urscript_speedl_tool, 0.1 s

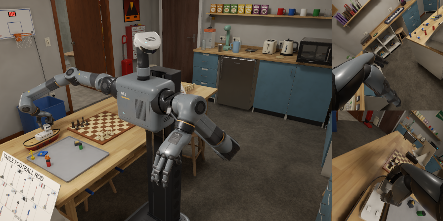R -812 797 1498, -2 100 1, 54 0 84, 34, tips 17 22 123, 26 72 124, 6 72 124, -13 42 57. L 7 510 655, 0 100 0, 62 0 79, 96, tips 17 13 122, 29 -106 123, 6 -107 125, -18 -107 121. Base. Camera 914, 0 42 91, 100 0 0

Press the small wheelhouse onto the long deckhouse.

speedl(in_tool([-0.006, -0.012, 0.040, -0.02, -0.12, -0.16]), a=5) # right
rq_move(204) # right
set_thumb([0.000, 0.000, 0.000]) # right
set_index([0.000, 0.000, 0.000]) # right
set_middle([0.000, 0.000, 0.000]) # right
set_ring([0.000, 0.000, 0.000]) # right
speedl(in_tool([0.000, 0.000, 0.000, 0.00, 0.00, 0.00]), a=5) # left
rq_move(0) # left
set_thumb([0.000, 0.000, 0.000]) # left
set_index([0.000, 0.000, 0.000]) # left
set_middle([0.000, 0.000, 0.000]) # left
set_ring([0.000, 0.000, 0.000]) # left
set_base([0.000, 0.000, 0.00])
